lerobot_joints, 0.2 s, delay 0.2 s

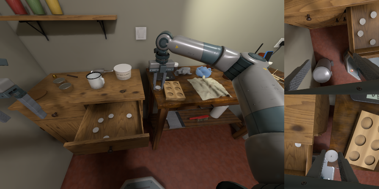R joints 96 35 -81 100 -82 101 -112, 600 -166 229, 0 1 -100, -3 -100 -1, 37. L joints 109 78 -84 123 107 -108 48, 423 439 266, 0 0 -100, 0 -100 0, 128. Torso joints 610. Base. Head -7 41. Camera 138 -9 589, 74 -9 -66, -12 -99 0
{"right_j1.pos": 96.3, "right_j2.pos": 34.9, "right_j3.pos": -80.8, "right_j4.pos": 100.5, "right_j5.pos": -82.2, "right_j6.pos": 101.3, "right_j7.pos": -111.6, "right_grip.pos": 29, "left_j1.pos": 108.7, "left_j2.pos": 78.1, "left_j3.pos": -84.0, "left_j4.pos": 123.0, "left_j5.pos": 107.0, "left_j6.pos": -107.9, "left_j7.pos": 47.9, "left_grip.pos": 100, "t1.pos": 609.7, "forward.pos": 0.0, "left.pos": 0.0, "turn_left.pos": 0.0, "pan.pos": -7.0, "tilt.pos": 41.4}

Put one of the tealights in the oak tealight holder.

{"right_j1.pos": 96.2, "right_j2.pos": 39.8, "right_j3.pos": -81.6, "right_j4.pos": 91.5, "right_j5.pos": -85.0, "right_j6.pos": 102.0, "right_j7.pos": -121.0, "right_grip.pos": 27, "left_j1.pos": 108.6, "left_j2.pos": 78.2, "left_j3.pos": -84.0, "left_j4.pos": 123.0, "left_j5.pos": 107.0, "left_j6.pos": -107.8, "left_j7.pos": 47.8, "left_grip.pos": 100, "t1.pos": 610.3, "forward.pos": 0.1, "left.pos": 0.0, "turn_left.pos": 0.0, "pan.pos": -7.0, "tilt.pos": 41.4}
